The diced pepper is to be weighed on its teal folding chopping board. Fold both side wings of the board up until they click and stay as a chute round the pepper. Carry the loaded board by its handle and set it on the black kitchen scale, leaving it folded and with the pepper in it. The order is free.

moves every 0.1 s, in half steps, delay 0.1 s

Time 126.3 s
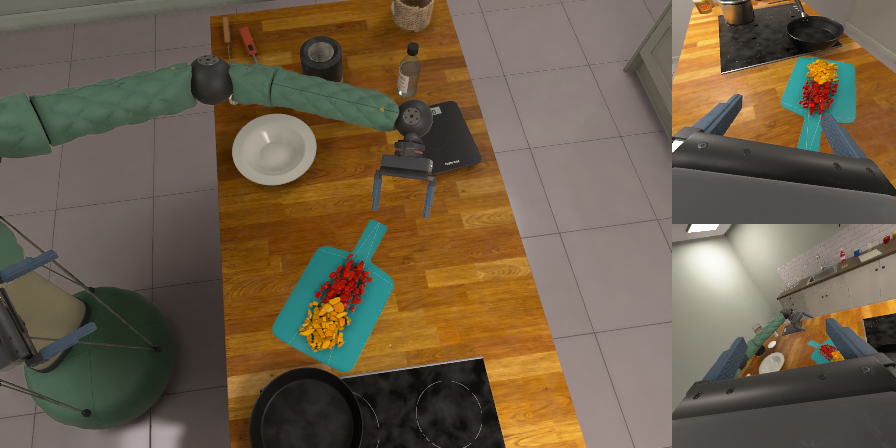C566 R407681306583509555551526418110e340761187 L537776381483550415407522531110e422751462

L485516541524514510500
L484512539520514509500
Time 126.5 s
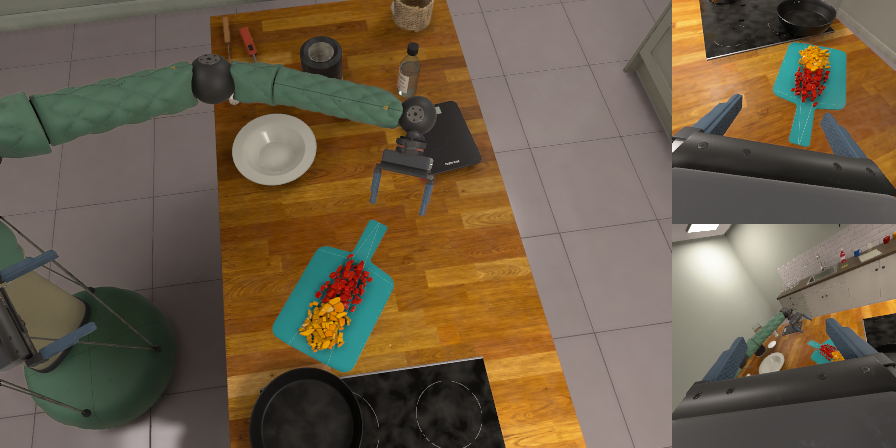C566 R407681306583509555551526418110e340761187 L535778386477557421408515537110e423748461

L485508537518510508500
L488504534517508507500
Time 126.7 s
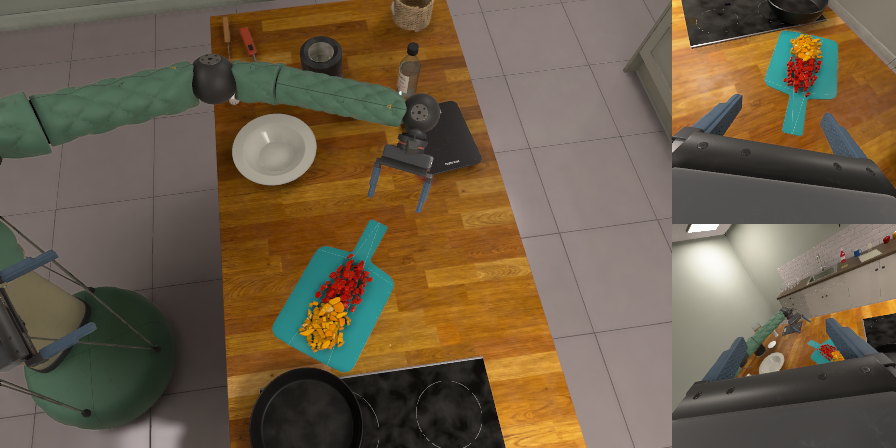C566 R407681306583509555551526418110e340761187 L534780390472561426410510543110e425747459

L488500528512508507500
L489500521508506506500
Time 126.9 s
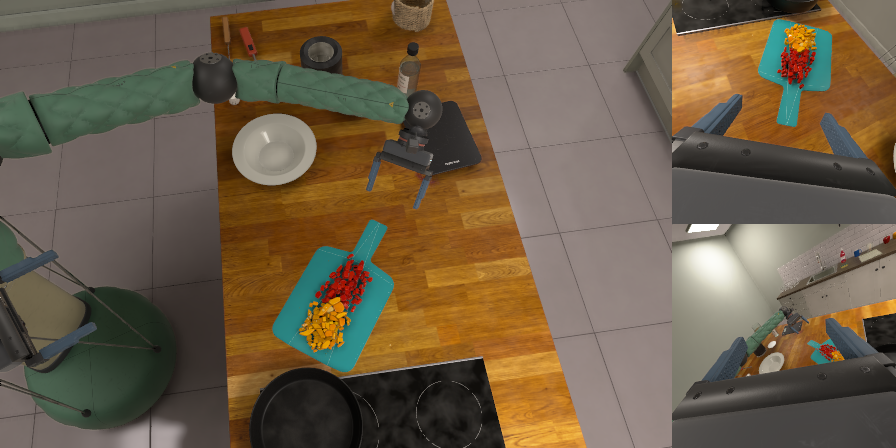C566 R407681306583509555551526418110e340761187 L533780393468564430411505545110e425745459

L490498518507504503500
L493498512506502502500
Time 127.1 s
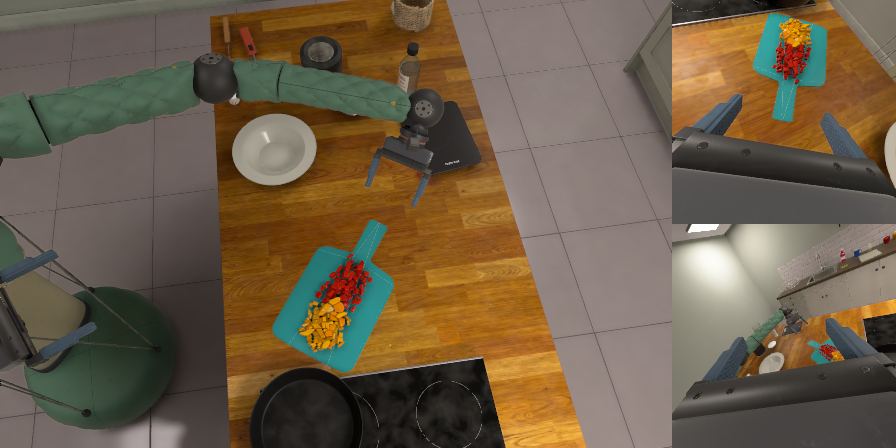C566 R407681306583509555551526418110e340761187 L533781395465566433412502547110e426744458

hold
L496496500
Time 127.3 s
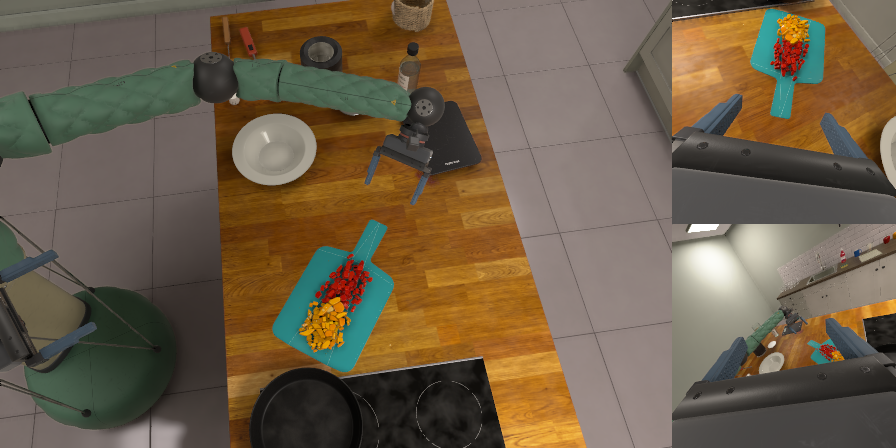C566 R407681306583509555551526418110e340761187 L532781397464566434412500548110e426744458

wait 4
L494494498
L493492497
L492492499
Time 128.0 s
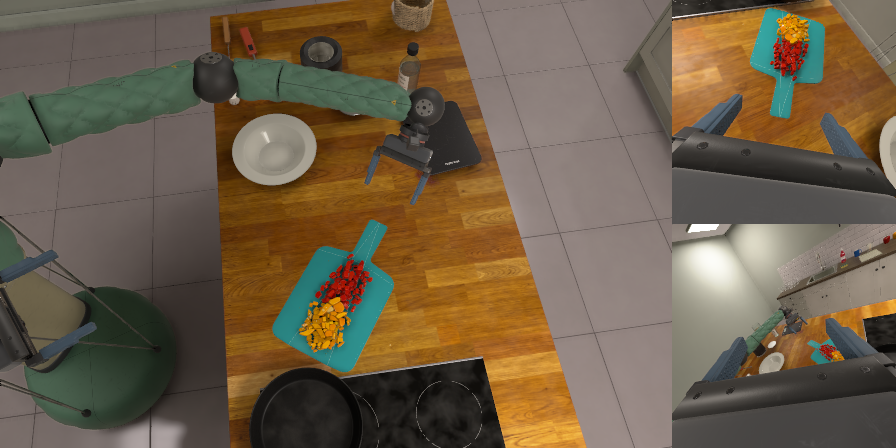C566 R407681306583509555551526418110e340761187 L532781397464566434412500548110e426743458

hold
hold
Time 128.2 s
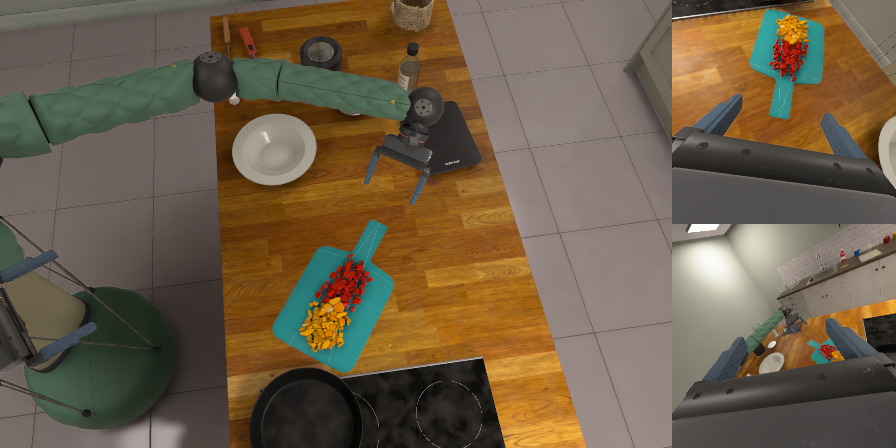C566 R407681306583509555551526418110e340761187 L532780396464566434412500548110e426743458

hold
R504506502 L496498498
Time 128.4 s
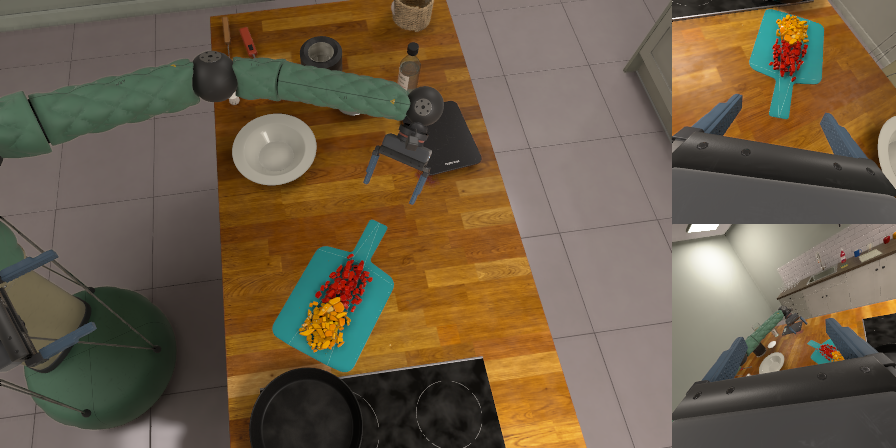C566 R407681306583509555551526418110e340761187 L532780397464566434412500548110e426743458

R514516508497500503492 L495500496503500499497
R529530519495502507500 L495504496
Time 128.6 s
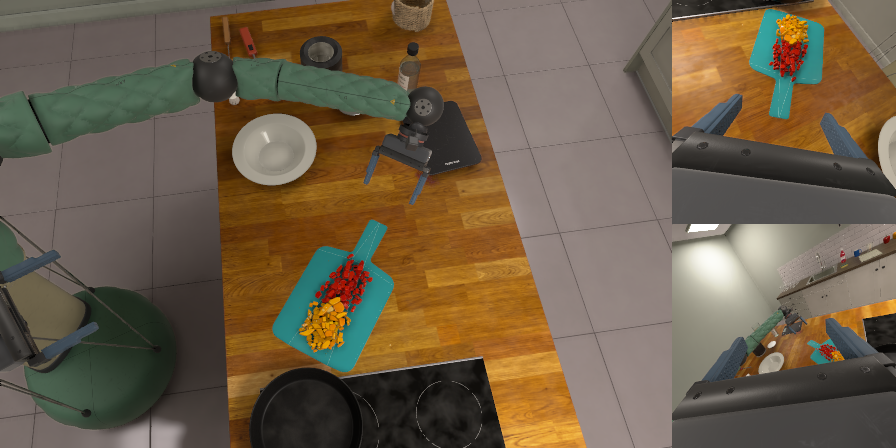C566 R408683307583509555551526418110e340762187 L532780396464567434412500548110e426743458

R543542527492502508490 L493506495500500500494
R556558537492502510500e527526535 L493512495
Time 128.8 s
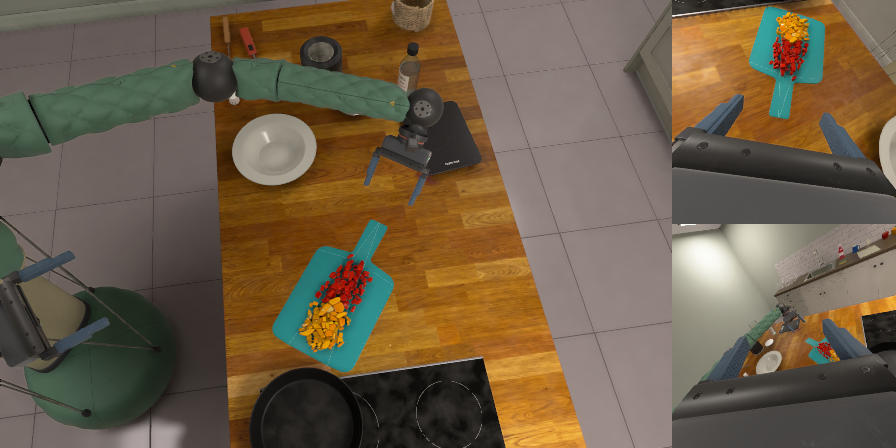C566 R412686309583512554550526417095e341762189 L532781396465567435412500548104e426744458

R564564540491502511492e531528541 L492512492500500500496
R567570541489502511500 L492512492
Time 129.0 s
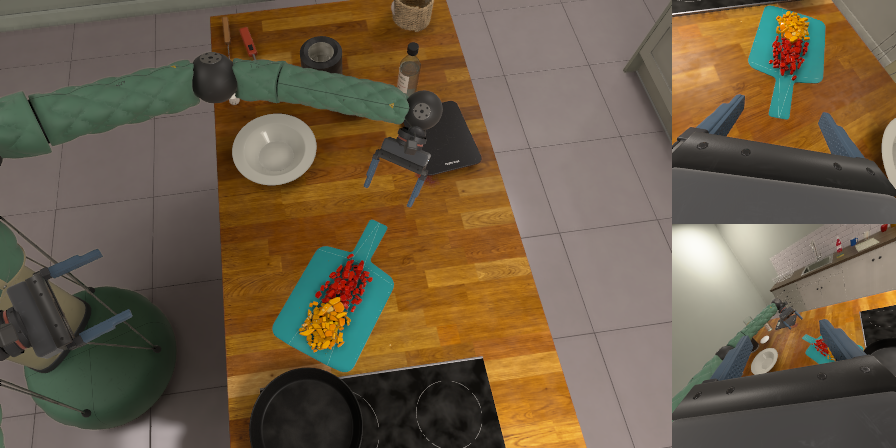C566 R419693313583517553548525416087e344763192 L531783396464567435412500548100e426744458

R565570540489504511493 L492512492500500500497
R565570540489504511500 L492512492
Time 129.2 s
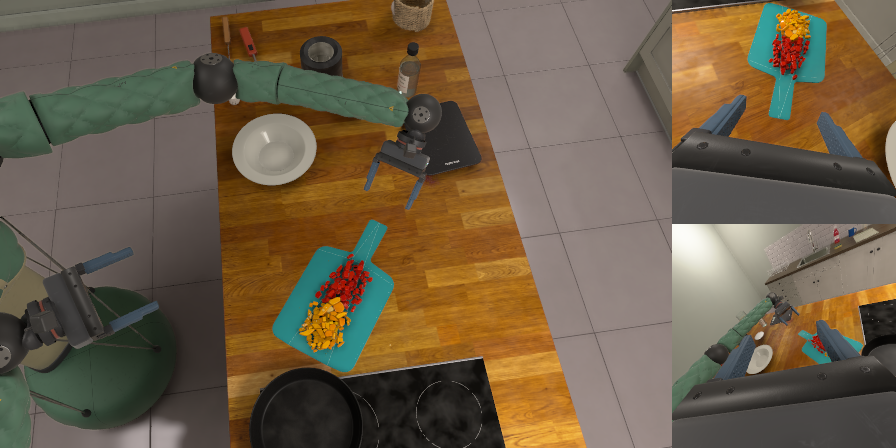C566 R427701318583523551546523414080e348765196 L531785395464567435412499548097e425745458

R567568541490502513492e533516546 L492512492501500498497
R569570542490502513500e534516549 L492512492
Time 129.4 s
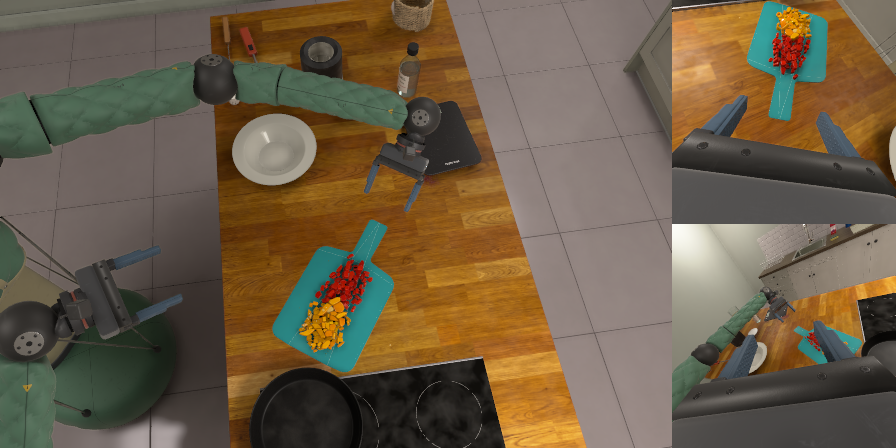C566 R434709322582528549544521413072e351766200 L530787394464567435412500548094e425746458

R567570541489504511492e533512546 L492512492500500500497
R570570540489504511500e535508547 L491514490
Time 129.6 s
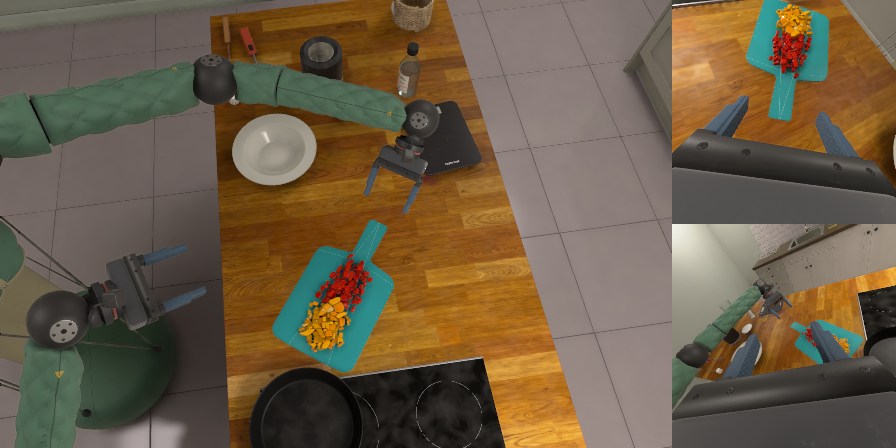C566 R442716327581534547543521412064e354767205 L530788393465567435412500548091e425746459

R570570540488502512492e535506551 L493512491500500500496e513506473
R567570541488502512500 L492512492
